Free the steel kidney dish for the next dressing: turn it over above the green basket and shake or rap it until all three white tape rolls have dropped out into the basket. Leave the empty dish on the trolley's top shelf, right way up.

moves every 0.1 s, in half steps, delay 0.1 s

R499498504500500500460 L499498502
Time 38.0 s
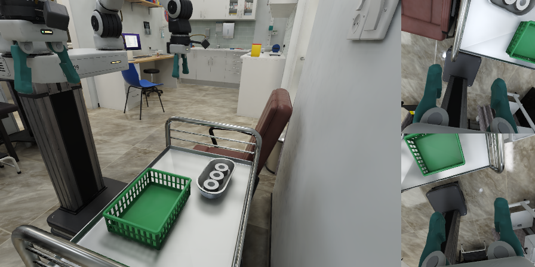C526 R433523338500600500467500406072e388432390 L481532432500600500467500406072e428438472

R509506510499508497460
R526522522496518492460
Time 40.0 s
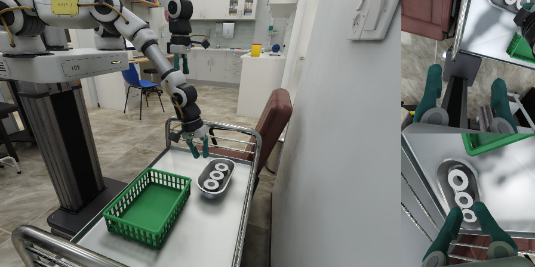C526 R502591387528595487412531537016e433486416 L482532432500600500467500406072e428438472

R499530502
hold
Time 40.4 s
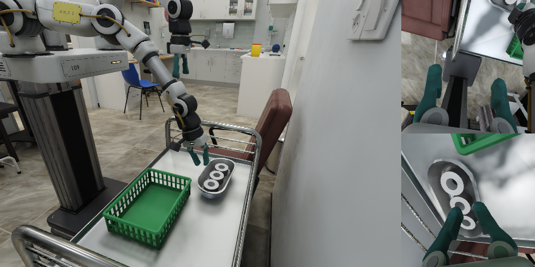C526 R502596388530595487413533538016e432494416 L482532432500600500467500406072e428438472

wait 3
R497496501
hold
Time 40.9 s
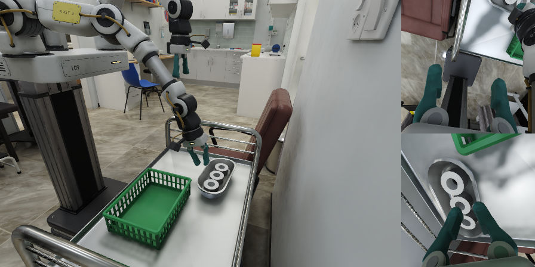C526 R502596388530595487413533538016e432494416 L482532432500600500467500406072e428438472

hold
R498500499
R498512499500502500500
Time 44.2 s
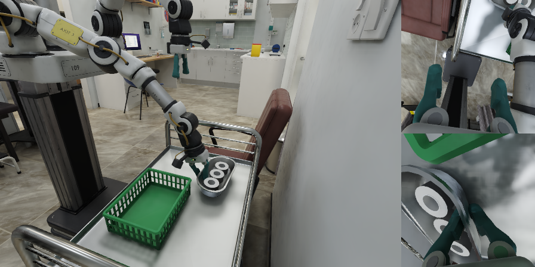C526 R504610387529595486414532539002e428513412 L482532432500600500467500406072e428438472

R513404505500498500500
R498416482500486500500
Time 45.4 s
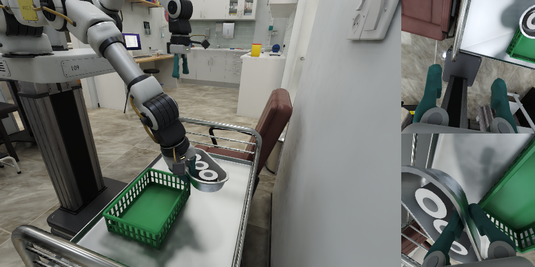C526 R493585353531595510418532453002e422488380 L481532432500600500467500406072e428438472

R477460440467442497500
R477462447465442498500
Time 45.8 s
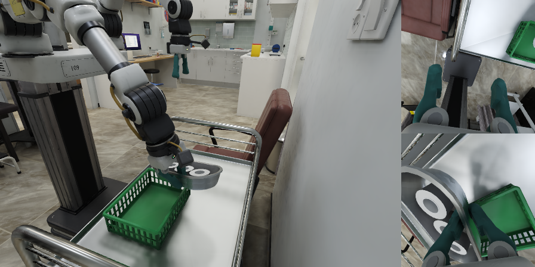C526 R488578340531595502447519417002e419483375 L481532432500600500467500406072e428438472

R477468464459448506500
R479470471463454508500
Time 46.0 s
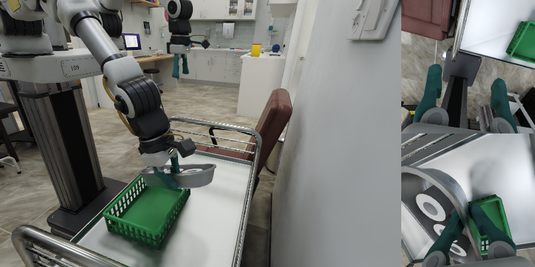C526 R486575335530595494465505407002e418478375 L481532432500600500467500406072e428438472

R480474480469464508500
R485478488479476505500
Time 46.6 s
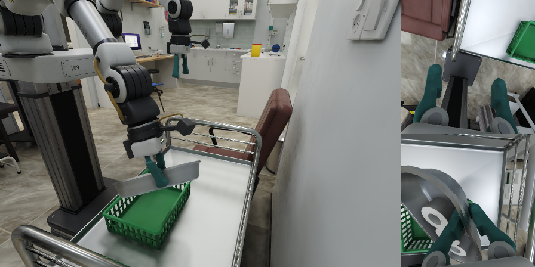C526 R481569330528594479495479402002e417470377 L481532432500600500467500406072e428438472

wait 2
R499496504
R501498504
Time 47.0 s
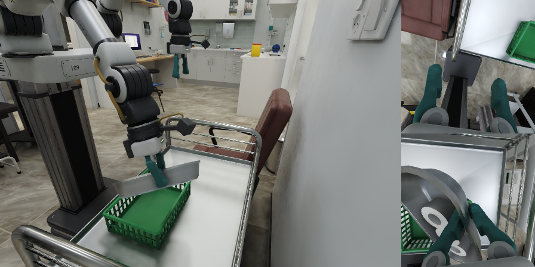C526 R481569329528594479495479402002e417471377 L481532432500600500467500406072e428438472

hold
hold
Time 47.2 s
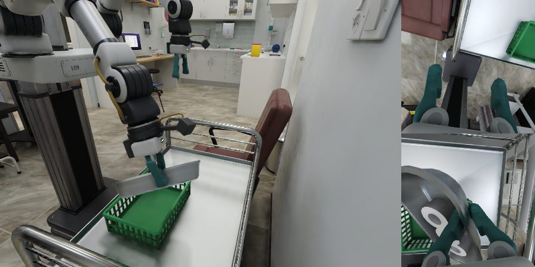C526 R481569330528594479495479402002e417471377 L481532432500600500467500406072e428438472

R497496503
hold
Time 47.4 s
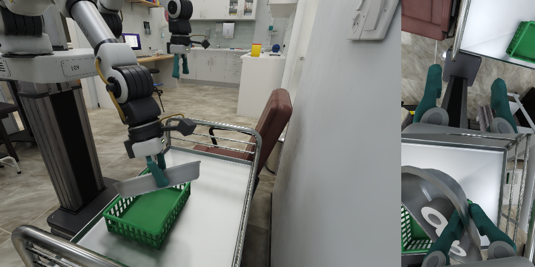C526 R482569330528594479495479402002e417471377 L481532432500600500467500406072e428438472

hold
Re506504507
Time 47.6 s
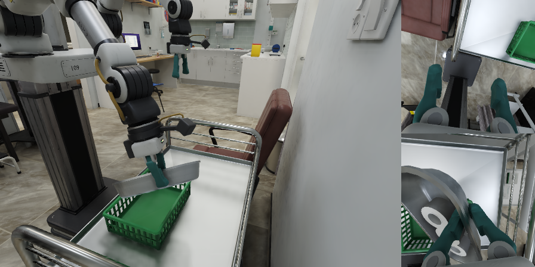C526 R481569330528594479495479402002e417471377 L481532432500600500467500406072e428438472

hold
Re510504512
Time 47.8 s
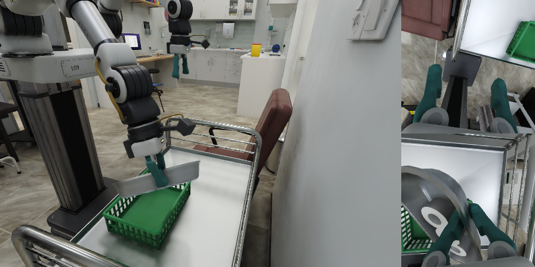C526 R481569330528594479495480402002e417471377 L481532432500600500467500406072e428438472

R498490506492500497500
R497480509482500491500
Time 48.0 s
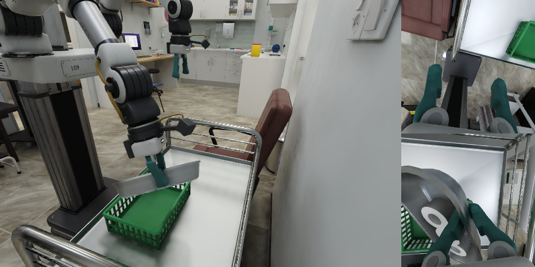C526 R481569330528593479495479402002e418471379 L481532432500600500467500406072e428438472

R493472514468500484500
R491466520455500477500
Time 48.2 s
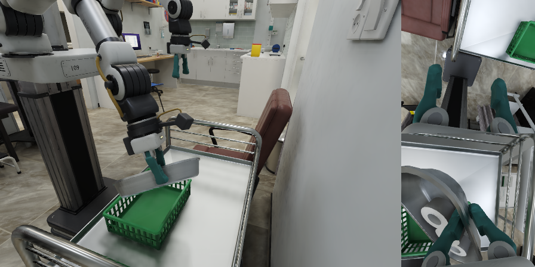C526 R481567330532590471494471404002e419468381 L482532432500600500467500406072e428438472

R488466526449502475500
R487468525448502474500e542506618
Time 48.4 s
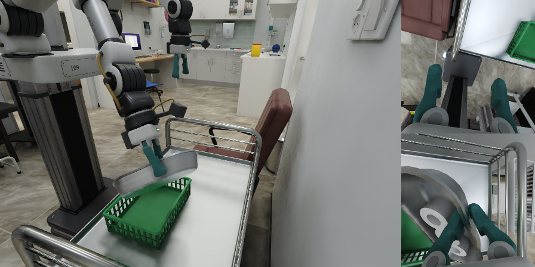C526 R480564333540581457491456410002e421463389 L481532432500600500467500406072e428438472

R487472525445502476500e540532623
R483478528443502475500e535556619
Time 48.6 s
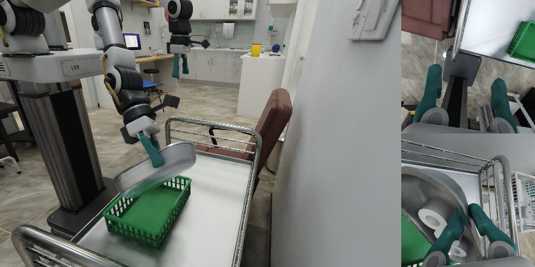C526 R479561335547568443486442420002e425463400 L482532432500600500467500406072e428438472

R484482532440500472500
R483484534438500471500
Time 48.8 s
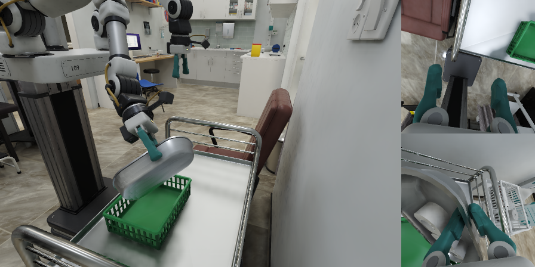C526 R477559338552551431480429433002e429467412 L482532432500600500467500406072e428438472

R483488534439502469500
R481494535439502469500
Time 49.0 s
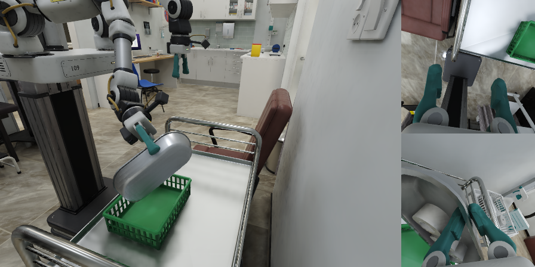C526 R476557342556529423472419449002e431475422 L481532432500600500467500406072e428438472

R479494535438500471500
R478488537438500471500
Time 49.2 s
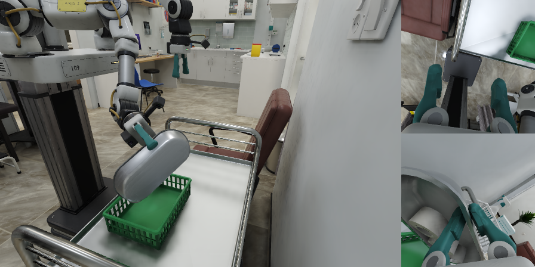C526 R474557345558506419463413467002e431486429 L482532432500600500467500406072e428438472

R480474537439500469500
R481460535439502469500
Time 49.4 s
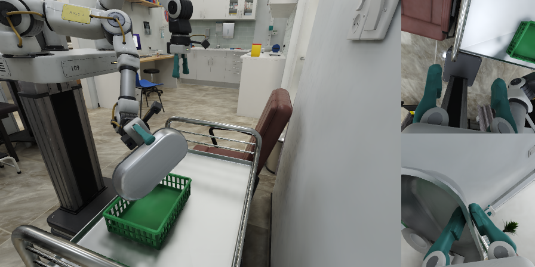C526 R473556348558489419457412481002e430496432 L482532432500600500467500406072e428438472

R482452532439500469500
R483454530437500468500
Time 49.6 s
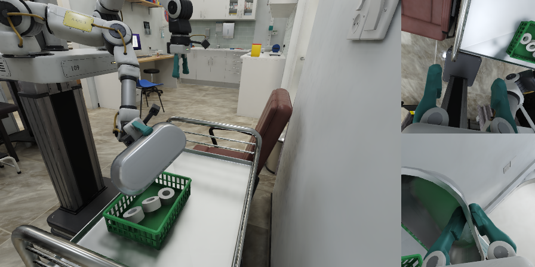C526 R471550352554461426445416505002e429504433 L481532432500600500467500406072e428438472

R485468524444500473500
R489488519455500477500
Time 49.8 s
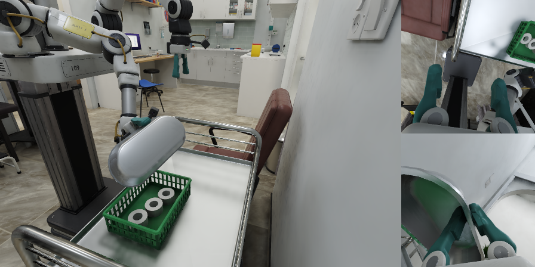C526 R470547354550444434439423518002e428511431 L481532432500600500467500406072e428438472

R491478512471500485500e487536484
R493452506e498494516
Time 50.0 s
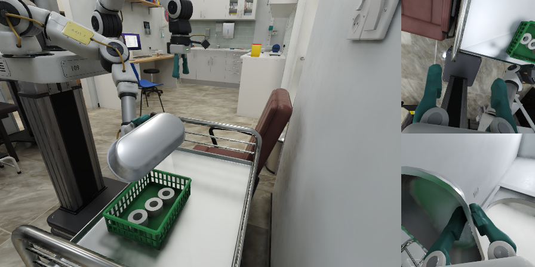C526 R469545357544428446432434532002e426517428 L482532432500600500467500406072e428438472

R497466503e503486514
R497520501e497516484
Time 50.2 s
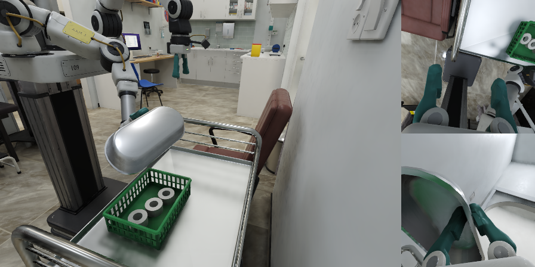C526 R468540357544426448431436534002e425517429 L482532432500600500467500406072e428438472

R498524499e495520483
R498476499e505486510
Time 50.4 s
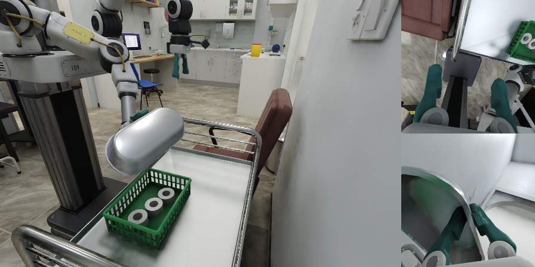C526 R468543357543426448431436534002e425518428 L481532432500600500467500406072e428438472

R499470502
R499518504
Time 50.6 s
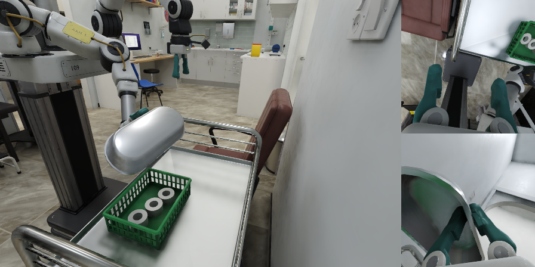C526 R468540357544427448431436534002e426517429 L482532432500600500467500406072e428438472

R497542501
R498526499e496520477 L498498499
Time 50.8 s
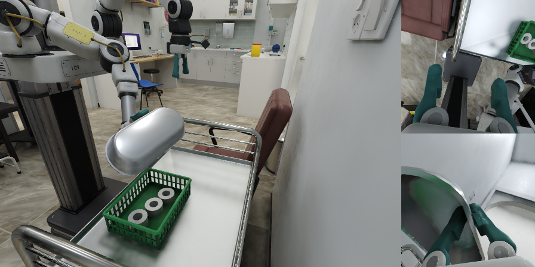C526 R468543357543426448431436534002e425518428 L481532432500600500467500406072e428438472

Re502502490
hold
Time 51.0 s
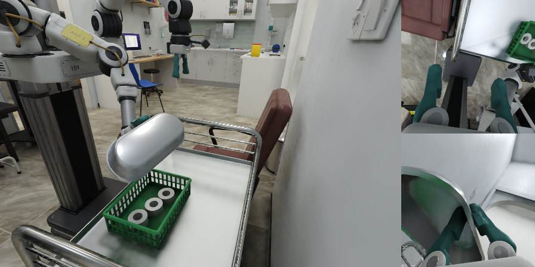C526 R468546357543426448431436534002e425520426 L482532432500600500467500406072e428438472

hold
R497496497514494503500
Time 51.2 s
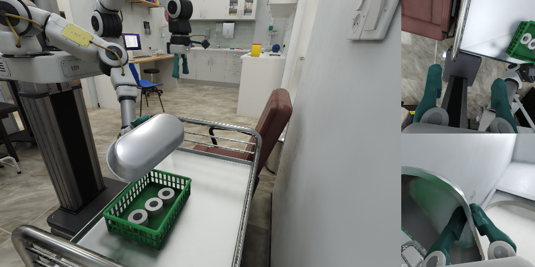C526 R468545357543426448431436534002e425520426 L481532432500600500467500406072e428438472

R498496489531488507500
R499498480552480510500
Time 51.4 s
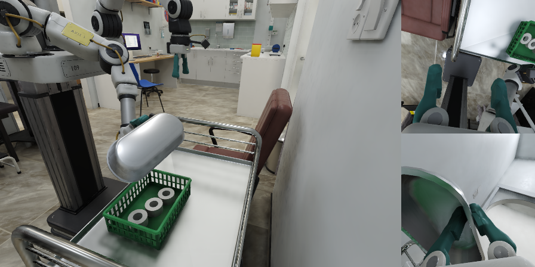C526 R468545356546431444431432527002e425518427 L481532432500600500467500406072e428438472

R498498476568476512500
R498504471579478510500
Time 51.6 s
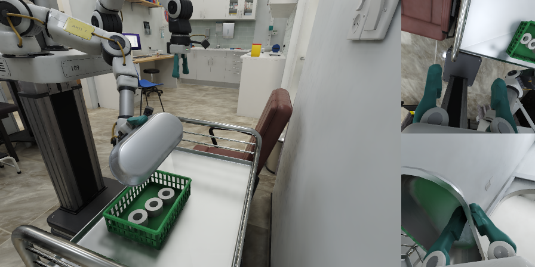C526 R468545354554445436433426507002e427512431 L481532432500600500467500406072e428438472

R500508470582482509500
R504514472583486507500
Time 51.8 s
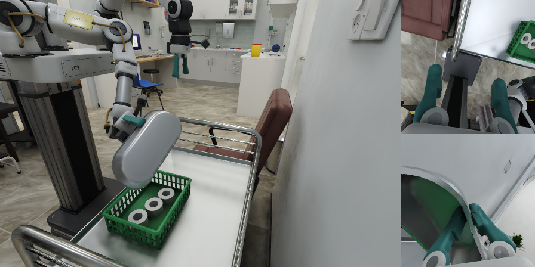C526 R468546351561467428436426480002e429502434 L481532432500600500467500406072e428438472

R507518475583490507500
R511522481585494506500
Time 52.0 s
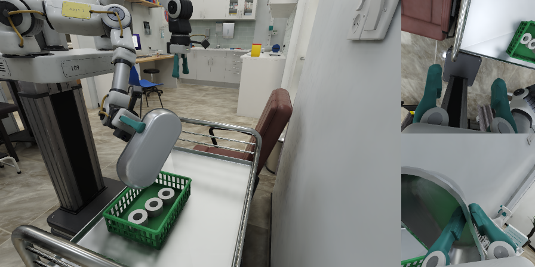C526 R469548349564485425438431462002e430492434 L481532432500600500467500406072e428438472

R515528488586498504500
R520534497586502504500
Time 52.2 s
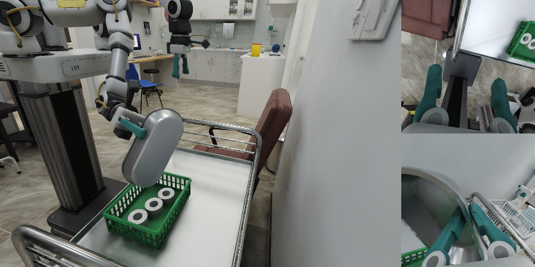C526 R471551346566515426441449437002e430482431 L481532432500600500467500406072e428438472

R524538504586506504500
R526542512583510505500
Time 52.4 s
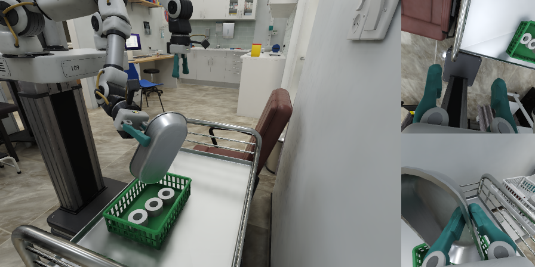C526 R473555346564537433440470426002e430472424 L481532432500600500467500406072e428438472

R527546520583514507500
R528548527582518509500
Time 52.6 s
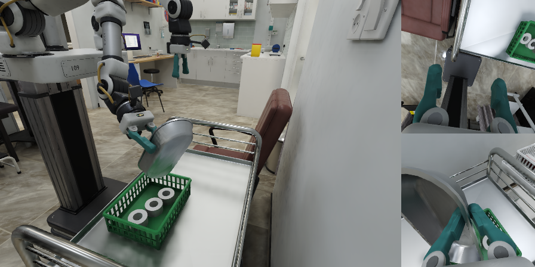C526 R476561347560557444436492423002e428465415 L481532432500600500467500406072e428438472

R529548532581522511500
R527546536576526513500
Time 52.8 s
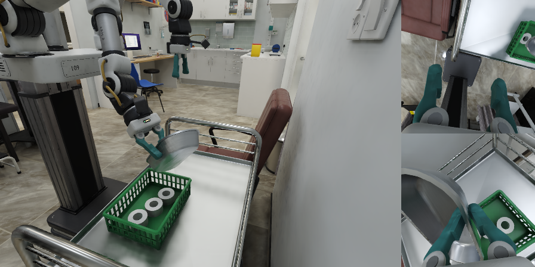C526 R478567350554573459431511429002e425461404 L481532432500600500467500406072e428438472

R525544541574530514500
R528548553571536515500
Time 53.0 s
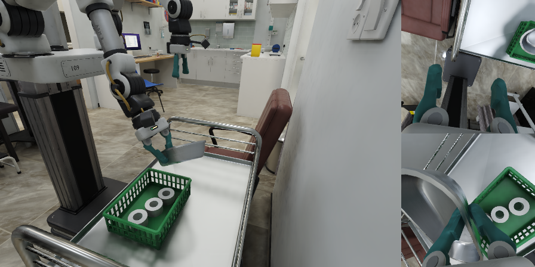C526 R481572354547585474423524441002e421461392 L481532432500600500467500406072e428438472

R534550566567544514500
R540554583555554512500
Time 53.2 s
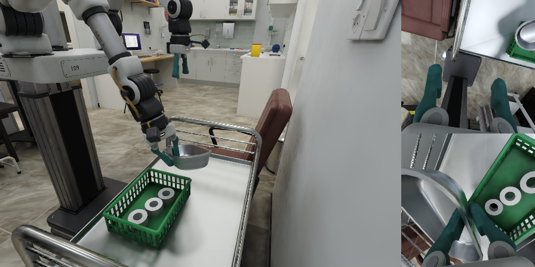C526 R484577359539592490414532460002e419465382 L481532432500600500467500406072e428438472

R547554598538564507500
R552548608520568503500
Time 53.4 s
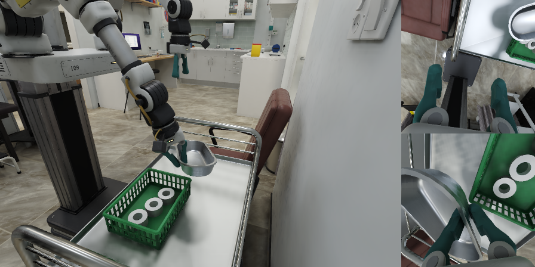C526 R487581365534594498408533478002e421472382 L481532432500600500467500406072e428438472

R556538610506568500500
R555534601499564497500
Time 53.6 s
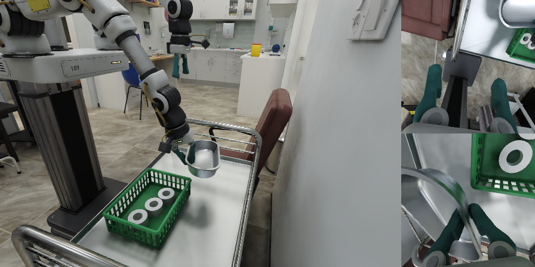C526 R494588378531595497406531510002e427478391 L482532432500600500467500406072e428438472

R549538586497554497500
R531560556499532496500
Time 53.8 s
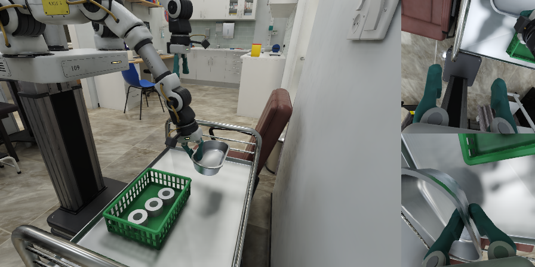C526 R499592388529595490410531530002e432483406 L481532432500600500467500406072e428438472

R514584526499512496500
R502582507
